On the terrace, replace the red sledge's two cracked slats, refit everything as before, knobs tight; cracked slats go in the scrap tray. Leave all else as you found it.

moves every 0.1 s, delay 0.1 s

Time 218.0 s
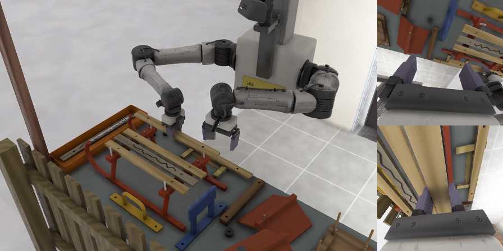C538 R480769578501600500566499575035e446716652 L524717503500600500417500556094e604683513

R494527501e500507501
R498517502
R499507501
hold
hold
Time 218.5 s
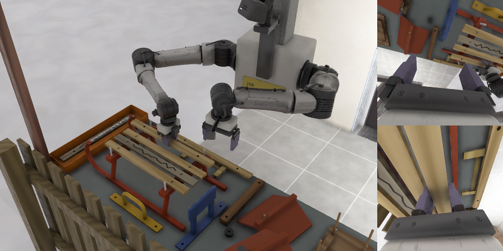C538 R475779577500600500566500575035e446719652 L524717503500600500417500556094e604684513

R501500500
hold
R500500500
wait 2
R500503500
R500507500
R500509500
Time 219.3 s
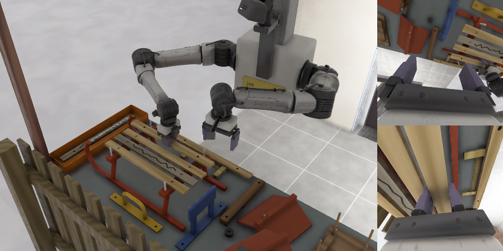C538 R476780577500600500566500575035e446719652 L524717503500600500417500556094e604684513

R500508500
R500506500
R500505500
R500503500
hold
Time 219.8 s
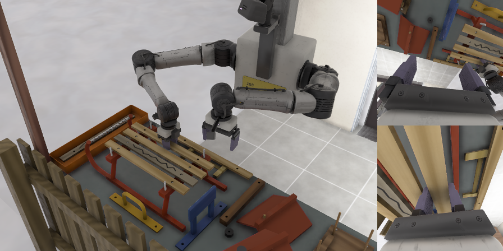C538 R476784577500600500566500575035e446721652 L524717503500600500417500556094e604684513

hold
R499503500
R499505500
hold
R501501500500500500500
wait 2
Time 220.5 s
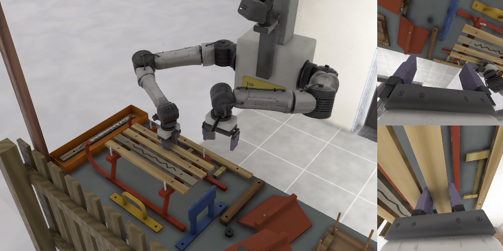C538 R475785577500600500566500575035e446722651 L523717503500600500417500556094e604684513

R500502501500500500510
R500502501500500500509
hold
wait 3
R500496499
R500491499
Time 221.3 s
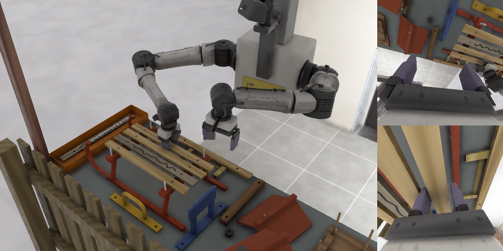C538 R476786577500600500566500575044e446722652 L524717503500600500417500556094e604684513

R498485498
R495480495
R489477486500499500500
R481477476
R474481469
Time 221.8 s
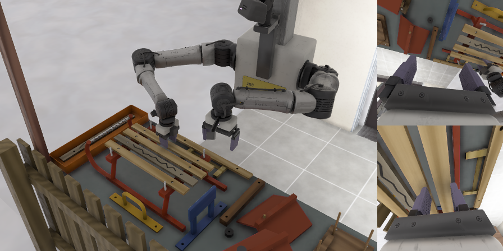C538 R473778575500600500565500576044e446719651 L524717503500600500417500556094e604684513

R471485465
R474490468
R479494474e504495481
R486497483
R493498492
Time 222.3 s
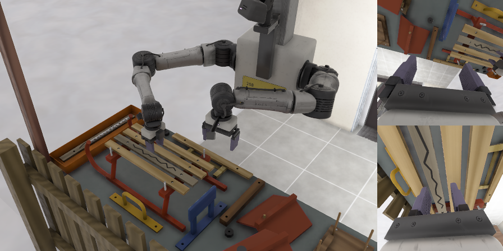C538 R460771559500600500565500576044e448716639 L524717503500600500417500556094e604684513

R498500498
hold
hold
R500500500
R500500500500501500500
hold
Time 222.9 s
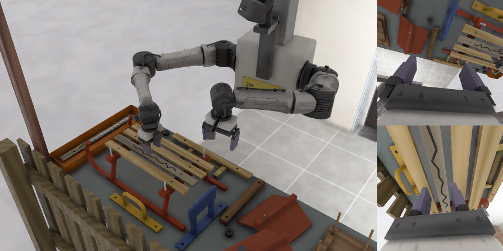C538 R458770557500600500565500576044e448716638 L524717503500600500417500556094e604684513

hold
R500507500
R500515500
R500526500
R500532499
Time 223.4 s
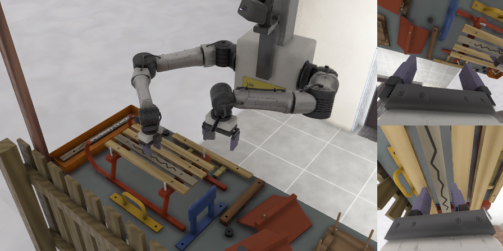C538 R458774557500600500566500575044e448717637 L524717503500600500417500556094e604684513

R500529500
R500520500
R500509500
R500503500
hold
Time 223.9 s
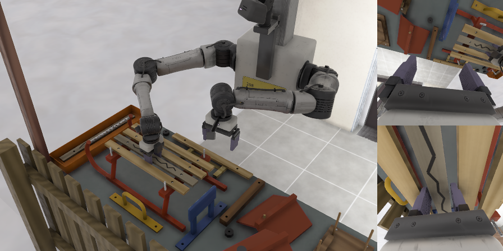C538 R458785557500600500566500575044e449723636 L524717503500600500417500556094e604684513

R500500500500500500480
hold
hold
hold
hold
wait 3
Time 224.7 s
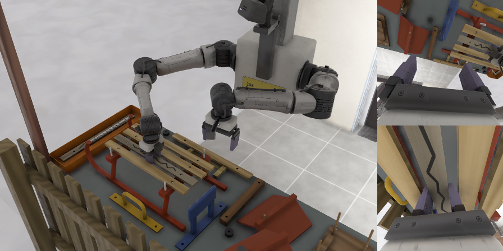C538 R458785557500600500566500575035e449723636 L524717503500600500417500556094e604684513

hold
R500495501
R500490501
R499487500
R500487499
R500491499
hold
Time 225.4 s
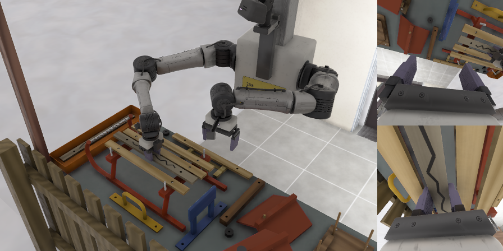C538 R458781557500600500566500575035e449721637 L524717503500600500417500556094e604684513

hold
hold
R498496504500502500500
R495491509500504500500
R489483517500508500500
R482479525500513500500
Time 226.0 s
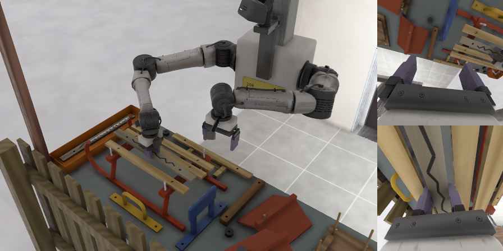C538 R457778558500600500568500573035e448720639 L524717503500600500417500556094e604684513

R476477531500516500500
R471480535500518500500
R468483536500518500500e496490537 Le499500500
R466486535500518500500
R465489534500518500500
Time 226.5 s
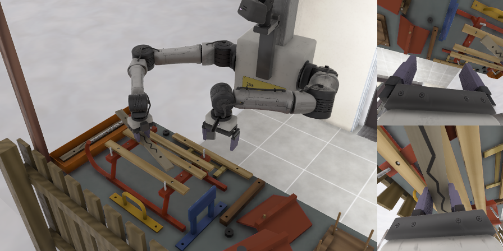C538 R444768575500600500586500551035e446715656 L524717503500600500417500556094e604684513

R464491535500519500500
R464493536501519500500
R463494536501519500500
R463496536500518500500
R464498538500518500500
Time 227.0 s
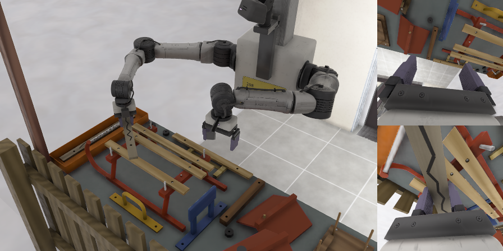C538 R426763594500600500598500519035e446714673 L524717503500600500417500556094e604684513

R465500539500518500500
R465501539500518501500
R466503539500518501500
R468507539500519500500
R470513537500519500500
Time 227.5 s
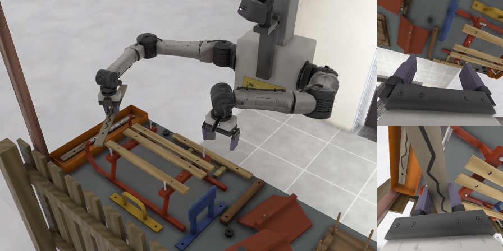C538 R408764615500600500599500486035e449715686 L524717503500600500417500556094e604684513

R471519533500518500500
R473526527500518500500
R476533521501518500500e499504497
R482541514501517501500e498506492
R487546507500515501500e496509487
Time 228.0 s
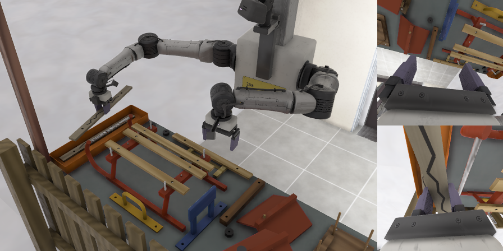C538 R394775631501600500588499453035e450718689 L524717503500600500417500556094e604684513

R493550502500513500500
R498549498500510500500
R501541497500507501500
R502530497500504501500
R502516498500502500500
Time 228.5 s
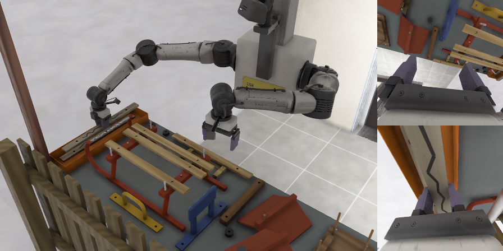C538 R390800633500600500576500435035e449724682 L524717503500600500417500556094e604684513

R501506499
hold
hold
hold
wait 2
R500504500
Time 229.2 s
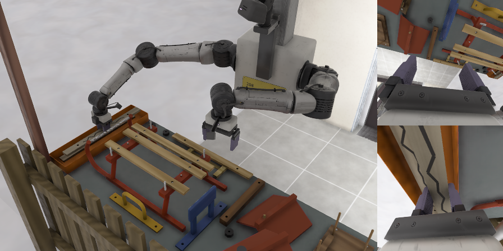C538 R391804632500600500575500434035e448726680 L524717503500600500417500556094e604684513

R500510500
R501516500
R501520500
R500524500
R500525500
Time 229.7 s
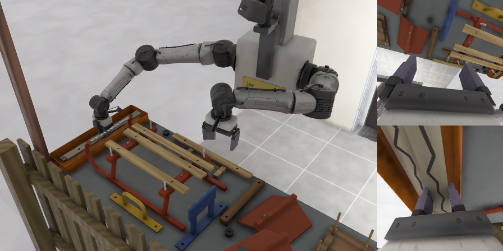C538 R391812632500600500575500434035e448728678 L524717503500600500417500556094e604684513

R500521500
R500516501
R499512500
R499509500
R500505500
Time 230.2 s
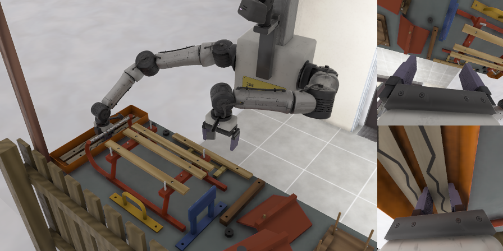C538 R391821632500600500575500434035e448734674 L524717503500600500417500556094e604684513

hold
hold
hold
R501502500500499500510
R501502500500499500506
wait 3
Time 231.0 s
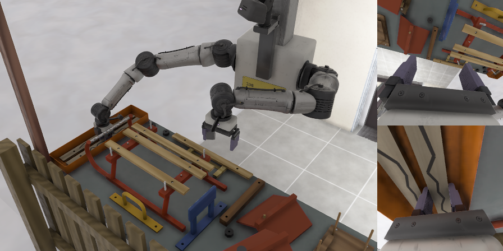C538 R391822633500600500575500434040e448734673 L523717503500600500417500556094e604684513

hold
R500496500
R500490500
R499480500
R499469500
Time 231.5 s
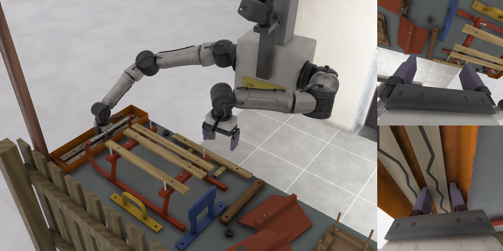C538 R391820632500600500575500434041e448733674 L524717503500600500417500556094e604684513

R500459500
R502453500
R505449500
R508448500
R515449499500499500500
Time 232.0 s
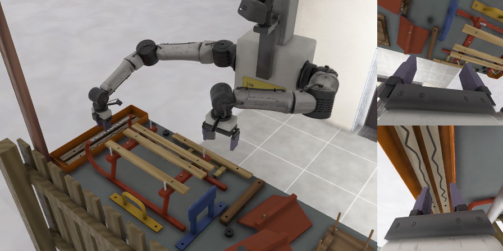C538 R392796632500600500575500434041e449724683 L524717503500600500417500556094e604684513

R523452499500497500500
R532459499500496499509
R541469499500496499500
R549481498500495499500
R554492497500494499500
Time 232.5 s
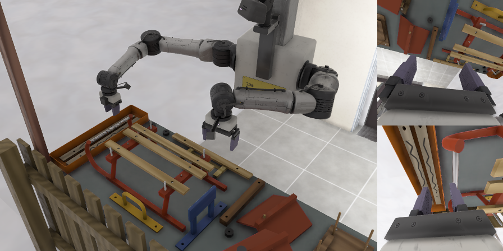C538 R408775631499600500579501439043e453717697 L523717503500600500417500556094e604684513

R556501497500494499500
R556508497500493499500
R555511498500492499500
R555513498500492499500
R556513497500490499500
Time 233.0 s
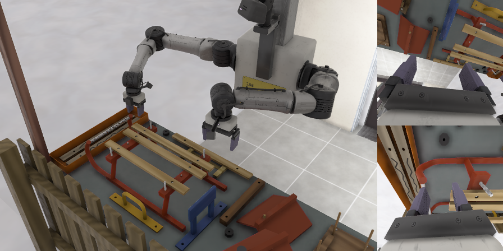C538 R436776630499600500586501449050e458716707 L524717503500600500417500556094e604684513

R556512497500489499500
R555511496500487499500
R554512495500486499500
R552516491500485499500
R549522487500486500500e486508472
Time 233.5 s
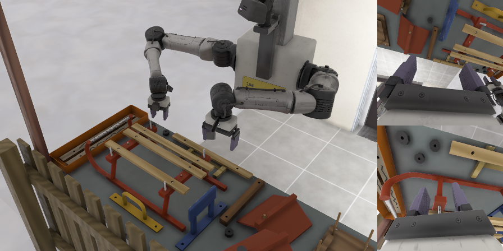C538 R465782627500600500595500470050e458717707 L524717503500600500417500556094e604684513

R547525482500485500500e482509462
R545525479500482500500
R545523478500478499500
R546521477500474499500
R547518476500471500500
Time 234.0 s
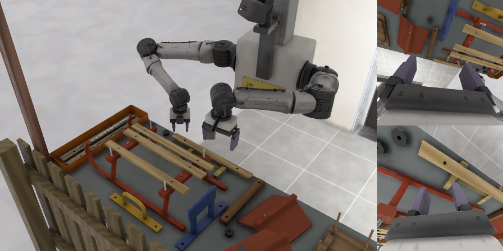C538 R489795616500600500600500503050e450723686 L524717503500600500417500556094e604684513

R547516475500468500500e496519432
R547514475500466500500e502517428
R546512474500465500500
R541510478500468499500
R533508483500474499500
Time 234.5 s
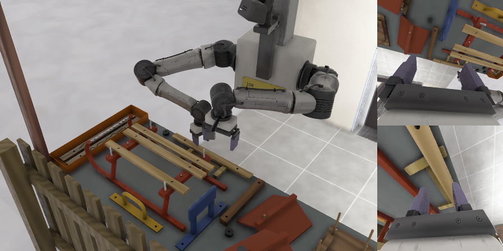C538 R513803602499600500581501559050e448733650 L524717503500600500417500556094e604684513

R521505489500483500500
R510502494500492500500
R503500498
R501500500500500500500
hold
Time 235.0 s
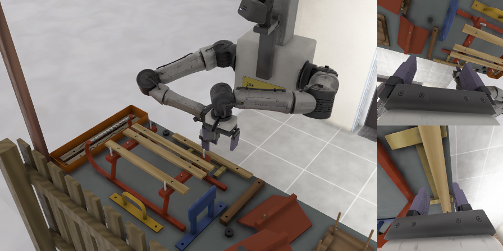C538 R521804598500600500566500575050e452737635 L524717503500600500417500556094e604684513

hold
hold
hold
R500506500
R500514500
R501525500e503512499
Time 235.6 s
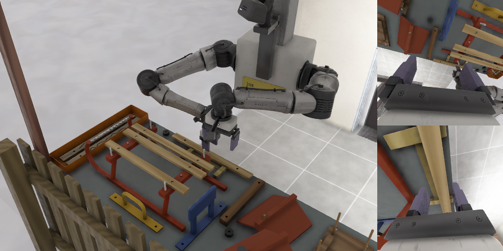C538 R521806598500600500566500575050e452738635 L524717503500600500417500556094e604684513

R501532500e505515498
R500528500
R500519500
R500510500
hold
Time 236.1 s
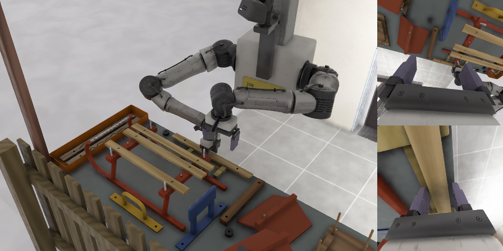C538 R522819598500600500566500575050e454744635 L524717503500600500417500556094e604684513

hold
R500499500500500500474
hold
R500500500
hold
hold
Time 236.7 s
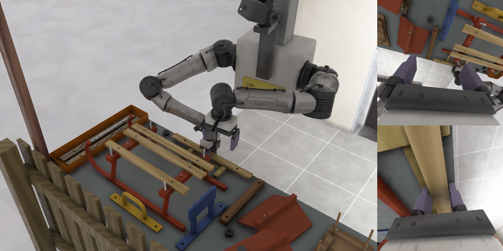C538 R522819598500600500566500575036e454745635 L524717503500600500417500556094e604684513

hold
R500499500
R500494500
R500488500
R500485500
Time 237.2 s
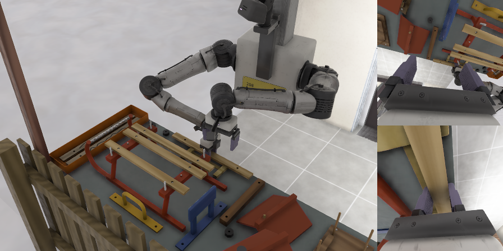C538 R522817598500600500566500575035e454745635 L524717503500600500417500556094e604684513

R500486500
R500491500
hold
hold
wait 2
R498494499
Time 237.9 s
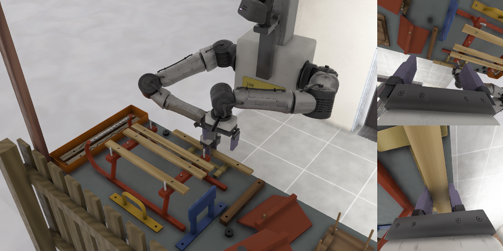C538 R522813598500600500566500575035e453742635 L524717503500600500417500556094e604684513

R495487498
R490476496500499500500
R486466495e491474508
R482458493e490466510
R479455492e490464514
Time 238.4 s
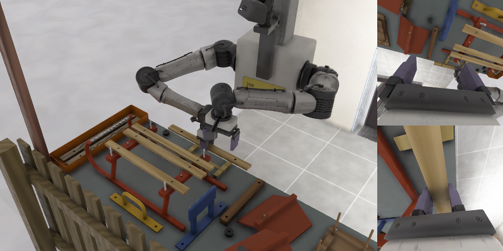C538 R517801596500600500566500575035e451735637 L524717503500600500417500556094e604684513

R477455490e492466516
R476456489e493469518
R474457486e494470518
R472459484
R470463480500500500500
